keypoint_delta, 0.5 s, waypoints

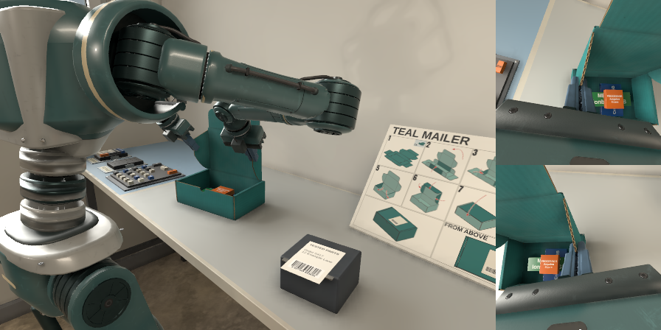R 11 253 915, 28 77 58, 90 0 -44, 2. L -184 253 1056, 47 76 45, 69 0 -73, 2. Base. Camera 422, -1 29 96, 100 2 0

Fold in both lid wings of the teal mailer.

R455521504557478494543478490 L516521457478478553478478539 B500500500
